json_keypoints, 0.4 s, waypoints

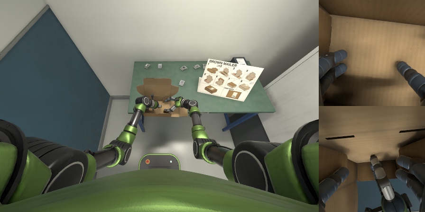R 563 -59 44, 1 85 -53, -100 2 0, 73, tips 0 -45 146, 12 46 147, -12 45 147. L 558 52 21, 31 4 -95, 1 -100 -4, 76, tips 0 47 145, 12 -45 147, -12 -46 146. Base. Head 0 62. Camera 94 -1 913, 47 0 -88, 0 -100 0
{"right": {"points": [561.0, -161.1, 107.3, 609.2, -60.1, 43.7, 516.4, -58.4, 43.9], "thumb": [0.0, -44.6, 146.0], "index": [11.5, 45.9, 146.8], "middle": [-11.5, 44.7, 147.0]}, "left": {"points": [520.1, 47.2, 135.3, 558.1, 4.4, 19.5, 557.1, 99.9, 23.3], "thumb": [0.0, 47.0, 145.2], "index": [11.5, -45.3, 146.7], "middle": [-11.5, -46.0, 146.3]}, "base": [0.0, 0.0, 0.000], "head": [0.001, 1.082]}

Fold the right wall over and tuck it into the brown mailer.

{"right": {"points": [553.3, -203.9, 108.2, 603.2, -102.9, 44.6, 506.3, -101.3, 44.9], "thumb": [0.0, -46.3, 145.7], "index": [11.5, 46.3, 146.8], "middle": [-11.5, 46.8, 146.9]}, "left": {"points": [517.8, 48.3, 125.3, 556.3, 3.0, 9.9, 555.7, 101.9, 13.3], "thumb": [0.0, 49.1, 145.8], "index": [11.5, -45.7, 146.7], "middle": [-11.5, -44.9, 147.5]}, "base": [0.0, 0.1, 0.000]}
